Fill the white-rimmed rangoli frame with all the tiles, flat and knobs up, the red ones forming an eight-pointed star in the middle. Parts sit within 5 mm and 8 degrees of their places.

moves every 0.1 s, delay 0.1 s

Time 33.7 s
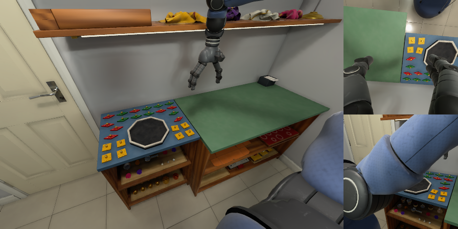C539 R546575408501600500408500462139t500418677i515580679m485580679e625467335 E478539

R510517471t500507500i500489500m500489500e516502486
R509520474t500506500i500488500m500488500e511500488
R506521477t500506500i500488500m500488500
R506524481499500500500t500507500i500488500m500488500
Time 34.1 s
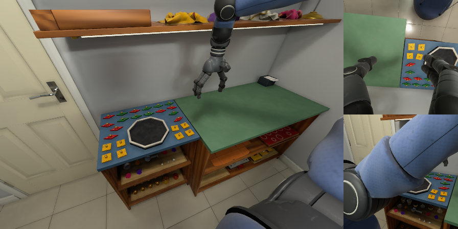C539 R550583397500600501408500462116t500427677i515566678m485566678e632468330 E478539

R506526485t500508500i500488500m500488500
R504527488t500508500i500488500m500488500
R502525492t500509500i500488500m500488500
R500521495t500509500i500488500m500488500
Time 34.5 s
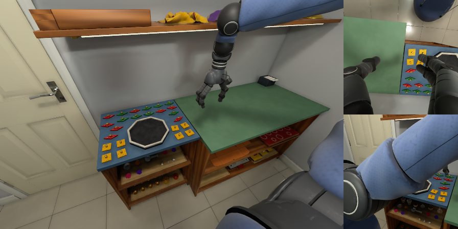C539 R552595391500600500408500462093t500436677i515552678m485552678e637474330 E478539

R499514497t500510500i500488500m500488500
Rt500510500i500488500m500488500
Rt500510500i500488500m500488500
Rt500512500i500488500m500488500
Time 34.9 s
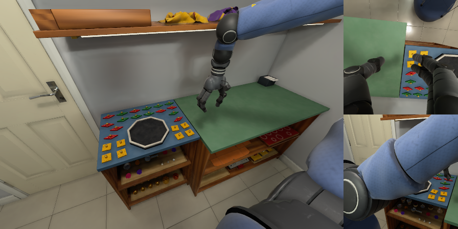C539 R552600391500600500408500462067t500448677i515537678m485537678e638477333 E478539

Rt500512500i500488500m500488500
Rt500512500i500488500m500488500
Rt500512500i500495500m500495500
R499497498t500512500i500495500m500495500
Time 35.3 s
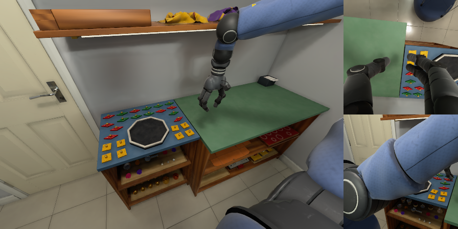C539 R552600391500600500408500462038t500463677i515523678m485523678e638477333 E478539

Rt500513500i500497500m500497500
Rt500501500i500498500m500498500
Rt500507497i500492498m500492498
Rt500505500i500499500m500499500
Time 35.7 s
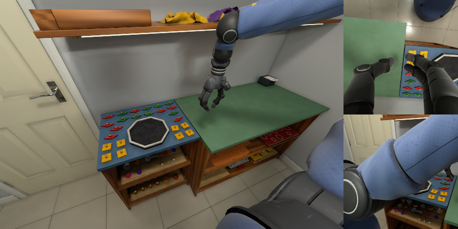C539 R552599391500600500408500462025t500473677i515520678m485520678e638476332 E478539

Rt500508498i500496498m500496498 B500500501
Rt500513496i500492497m500492497 B498501506
Rt500501500i500501500m500501500 B495502515
Rt500497502i500505502m500505502 B492504525
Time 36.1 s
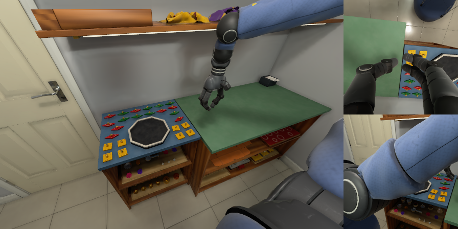C539 R552600390500600500408500462006t500485673i515513676m485513676e638476332 E478539

B488505535
B485506545
B482507554
B479508562
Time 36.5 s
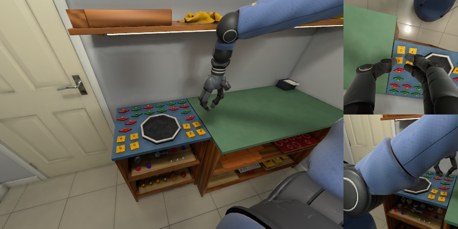C539 R552599390500600500408500462017t500480676i515519678m485519678e640476331 E478539

B477509569
B476510574
B474510578
B473510581
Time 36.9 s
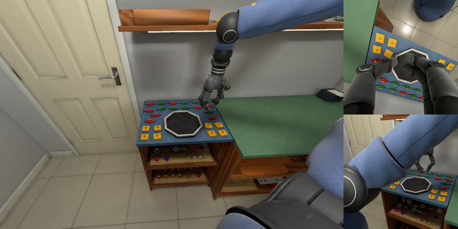C539 R552599390500600500408500462017t500480676i515519678m485519678e641476330 E478539

B472511583
B472511583
B473510582
B474510579
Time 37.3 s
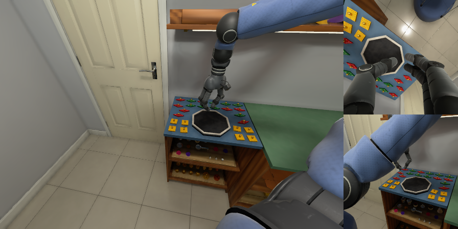C539 R552599390500600500408500462017t500480676i515519678m485519678e638476333 E478539

B475510574
B477509569
B479508563
B481508556
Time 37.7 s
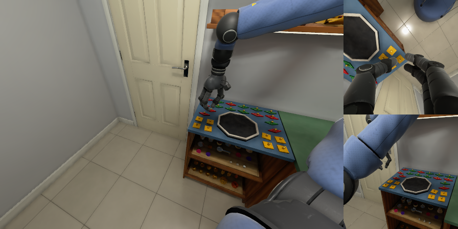C539 R552599391500600500408500462017t500480676i515519678m485519678e638476333 E478539

B484507547
B488505537
B491503527
B495502517
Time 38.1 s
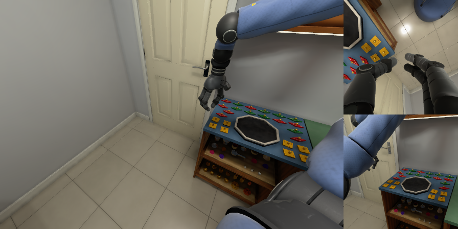C539 R552599391500600500408500462017t500480676i515519678m485519678e639476332 E478539

hold
hold
hold
hold
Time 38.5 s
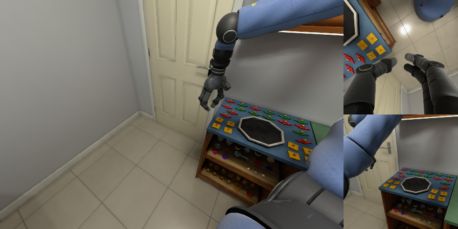C539 R552600391500600500408500462017t500480676i515519678m485519678e638476332 E478539

E497500
E479500
E449500
E414500
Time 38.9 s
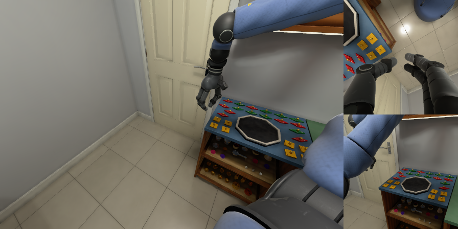C539 R546599392500600500409500458017t500480676i515519678m485519678e634476338 E475539

E388500
E378500
E388500
E415500
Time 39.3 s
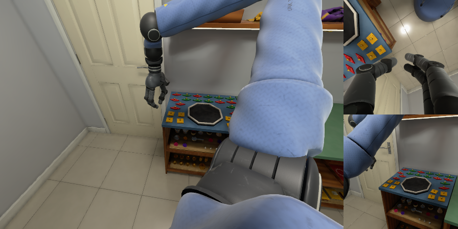C539 R470599396500600500437500423017t500480676i515519678m485519678e573476385 E450539

hold
hold
hold
hold
